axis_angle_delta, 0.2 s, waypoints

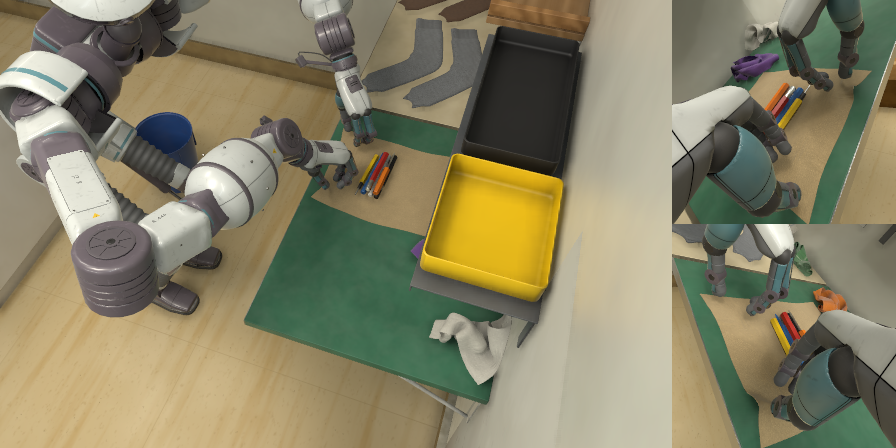R 630 7 836, 4 3 -100, 76 64 5, 13, tips 21 41 153, 30 75 154, 6 75 154. L 633 175 838, 5 -4 -100, -75 65 -6, 38, tips 21 -29 153, 30 -87 155, 6 -87 154. Base. Camera 931 -805 1918, -19 53 -83, 95 32 -1

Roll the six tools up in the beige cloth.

right position: 0.1 0.0 0.0; rotation: 0.31 0.08 0.95 1.4; gripper: 1.6; thumb: 0.1 -0.2 0.0; index: 0.0 0.2 0.0; middle: 0.0 0.2 0.0
left position: 0.0 0.0 0.0; rotation: 0.00 0.05 -1.00 1.4; gripper: 4.1; thumb: 0.0 0.3 0.0; index: 0.0 -0.2 0.0; middle: 0.0 -0.2 0.0
base: 0.0 0.0 0.0
